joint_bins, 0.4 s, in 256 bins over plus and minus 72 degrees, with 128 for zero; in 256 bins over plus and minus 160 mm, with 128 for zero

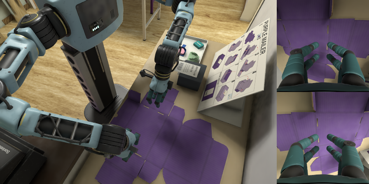R joints 102 63 -119 95 109 -67 -74, 474 -293 889, -5 26 -96, -13 96 26, 20, tips 19 -18 131, 19 18 131, -19 18 131, -19 -18 131. L joints 80 13 -93 90 82 -69 -6, 446 -75 888, 3 -26 -96, -13 95 -27, 20, tips 19 18 131, 19 -18 131, -19 -18 131, -19 18 131. Torso joints 694. Base. Camera 647 -416 1535, -37 42 -83, 79 61 -5

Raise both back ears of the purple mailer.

111 101 134 76 133 125 107 47 128 128 128 128 128 128 128 128 128 128 128 128 124 126 127 100 131 125 102 47 128 128 128 128 128 128 128 128 128 128 128 128 128 128 128 128
